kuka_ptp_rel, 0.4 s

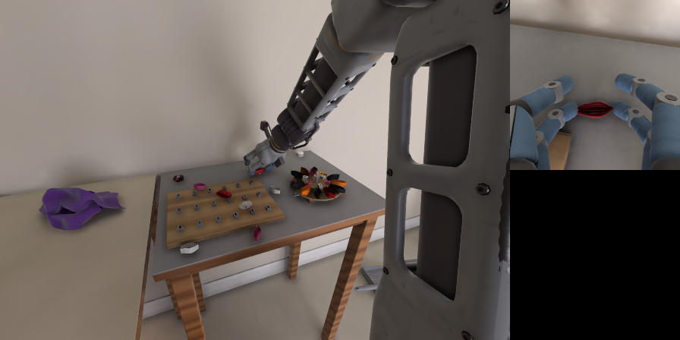R joints 12 13 118 64 18 9, 915 -56 31, 67 14 -73, 21 -98 0, 46, tips 18 -32 147, 18 31 147, -18 29 146, -18 -29 146. Torso joints 125. Base. Head -19 28. Camera 327 160 344, 83 -29 -47, -33 -94 0

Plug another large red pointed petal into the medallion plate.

PTP_REL {A1 0.00, A2 -0.25, A3 -0.20, A4 -1.18, A5 0.20, A6 1.24}
GRIP(53.7)
SET_middle({middle_x 0.0, middle_y 3.9, middle_z 0.0})
SET_ring({ring_x 0.0, ring_y -4.8, ring_z 0.7})
